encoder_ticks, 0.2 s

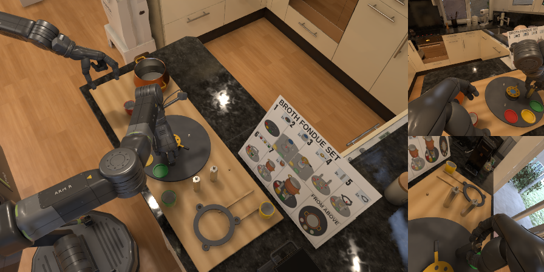R joints 92 7 -106 64 83 -111 154, 521 -117 100, 0 -1 -100, -17 -99 1, 17, tips 16 30 124, 24 61 125, 6 62 125, -10 43 56, -22 42 51. L joints 105 68 -99 124 78 -48 74, 442 170 246, 0 -53 -85, -100 0 0, 66, tips 15 -7 125, 24 -87 126, 6 -87 125, -10 -40 66, -22 -39 59. Torso joints 388. Base. Camera 310 -640 1074, 30 45 -84, 84 -55 0
3089,2129,846,2775,2988,789,3806,17,16,30,124,24,61,125,6,62,125,-10,43,56,-22,42,51,3248,2826,926,3456,2934,1504,2886,66,15,-7,125,24,-87,126,6,-87,125,-10,-40,66,-22,-39,59,388,0,0,2048

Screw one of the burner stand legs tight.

3096,2141,840,2816,2964,806,3768,2,16,32,124,24,60,125,6,61,125,-10,42,56,-21,41,52,3248,2826,926,3457,2934,1504,2886,66,15,-6,125,24,-88,126,6,-87,125,-10,-40,66,-21,-39,59,388,0,0,2048
